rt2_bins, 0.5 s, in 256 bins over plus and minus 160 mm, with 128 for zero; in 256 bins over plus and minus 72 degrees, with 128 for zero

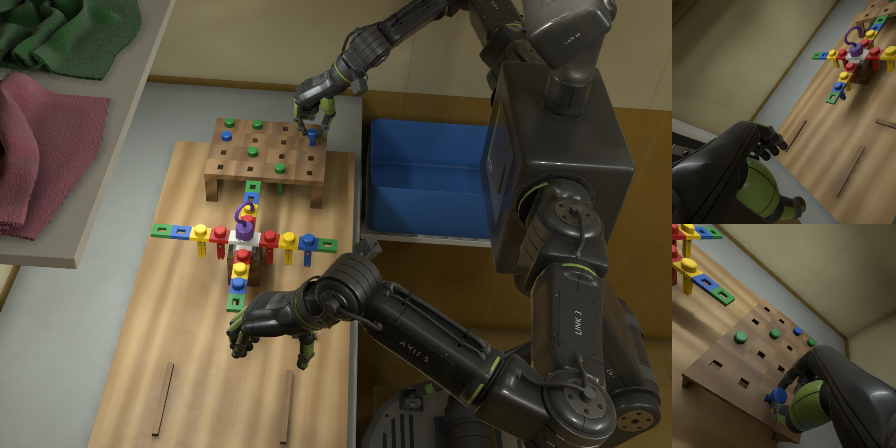R 417 -314 124, 0 0 -100, 100 1 0, 8, tips 15 30 124, 15 62 125, 7 43 73, -10 40 64, -21 39 58. L 437 354 231, 0 2 -100, -90 44 1, 66, tips 15 -6 124, 21 -87 125, 4 -87 125, -13 -87 121, -27 -87 110. Base. Camera 388 1103 1161, -2 -74 -67, -100 -3 6

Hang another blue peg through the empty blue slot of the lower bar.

0 139 148 199 128 128 128 255 128 130 127 128 126 127 128 128 125 128 128 125 128 128 126 128 128 128 128 128 128 80 128 128 128 128 128 128 128 128 128 128 128 128 128 128 128 128 128 128
